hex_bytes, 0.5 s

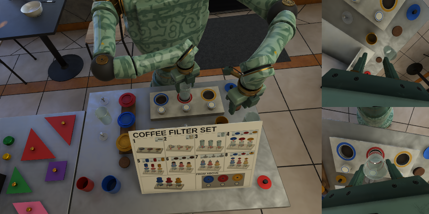R 43 727 540, 0 100 0, 91 0 41, 59. L 224 642 370, 0 100 1, 91 0 42, 47. Base. Camera 838, -8 85 52, 100 9 0

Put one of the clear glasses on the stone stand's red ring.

8077FF8C080080080089280080080080080080093B800800800
